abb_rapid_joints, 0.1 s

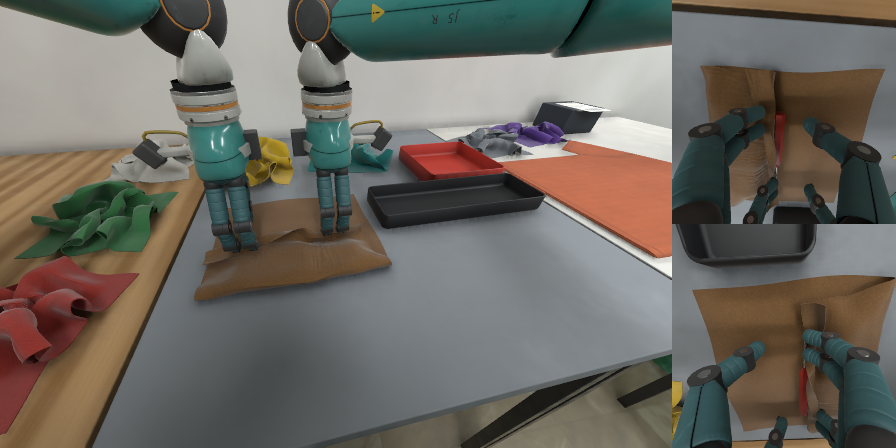R joints 75 32 -67 80 -107 87 61, 498 -73 25, 0 0 -100, -100 2 0, 41, tips 0 -30 145, 12 28 147, -12 29 147. L joints 89 35 -88 83 -92 72 67, 480 53 33, -1 0 -100, 100 0 -1, 42, tips 0 30 145, 12 -29 147, -12 -29 147. Torso joints 480. Base. Head -12 38. Camera 192 -18 247, 77 -17 -61, -21 -98 0
T_ROB_R: MoveAbsJ [74.7,32.4,-66.6,79.7,-107.4,86.6,61.4], vmax, fine, tool0;
T_ROB_R: g_MoveTo 41.3;
T_ROB_R: Set_thumb [0.0,-29.8,145.3];
T_ROB_R: Set_index [11.5,28.5,146.6];
T_ROB_R: Set_middle [-11.5,28.8,146.6];
T_ROB_L: MoveAbsJ [89.0,34.6,-88.0,83.4,-92.2,72.5,67.3], vmax, fine, tool0;
T_ROB_L: g_MoveTo 42.0;
T_ROB_L: Set_thumb [0.0,30.2,145.4];
T_ROB_L: Set_index [11.5,-28.6,146.8];
T_ROB_L: Set_middle [-11.5,-29.2,146.9];
Set_torso [480.0];
Set_base [0.0,0.0,0.0];
Set_head [-12.1,37.9];

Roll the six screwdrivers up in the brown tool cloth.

T_ROB_R: MoveAbsJ [74.9,31.8,-66.7,77.8,-107.4,86.2,60.1], vmax, fine, tool0;
T_ROB_R: g_MoveTo 41.7;
T_ROB_R: Set_thumb [0.0,-29.9,145.3];
T_ROB_R: Set_index [11.5,28.8,146.7];
T_ROB_R: Set_middle [-11.5,28.9,146.6];
T_ROB_L: MoveAbsJ [89.1,33.7,-87.7,80.8,-91.7,72.7,65.5], vmax, fine, tool0;
T_ROB_L: Set_thumb [0.0,29.7,145.3];
T_ROB_L: Set_index [11.5,-28.7,146.8];
T_ROB_L: Set_middle [-11.5,-29.4,147.0];
Set_base [0.0,0.2,0.0];
